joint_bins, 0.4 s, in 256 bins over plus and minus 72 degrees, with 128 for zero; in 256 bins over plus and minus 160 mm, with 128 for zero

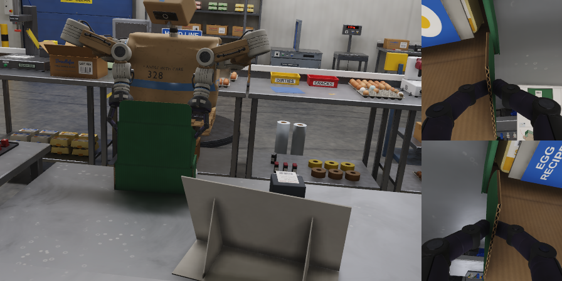R joints 111 18 -110 114 -66 -19 83, 461 -126 218, 51 10 -85, -20 98 0, 0, tips 0 -9 145, 0 6 146. L joints 112 21 -111 118 -68 -20 87, 453 151 218, 52 -8 -85, 14 99 0, 0, tips 0 7 146, 0 -7 146. Torso joints 546. Base. Camera 2029 283 693, -95 -4 -30, -6 100 6

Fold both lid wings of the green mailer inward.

129 103 113 143 119 108 184 1 128 128 128 128 128 128 130 100 110 142 121 110 186 0 128 128 128 128 128 128 127 128 128 128
